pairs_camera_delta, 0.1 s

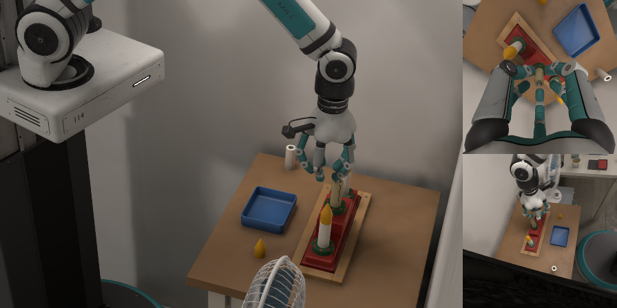R 194 30 1590, -2 82 57, 44 -50 74, 38, tips 0 -27 146, 26 -9 146, 16 22 146, -16 22 146, -26 -8 146. Camera 1125, 2 -82 -58

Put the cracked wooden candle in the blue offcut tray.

position x=+25 y=-12 z=+6 rotation rx=+0.2 ry=+0.0 rz=-0.1 grip=+1 thumb thumb_x=+0 thumb_y=+0 thumb_z=+0 index index_x=+0 index_y=+0 index_z=+0 middle middle_x=+0 middle_y=+0 middle_z=+0 ring ring_x=+1 ring_y=-1 ring_z=+0 little little_x=+0 little_y=+0 little_z=+0
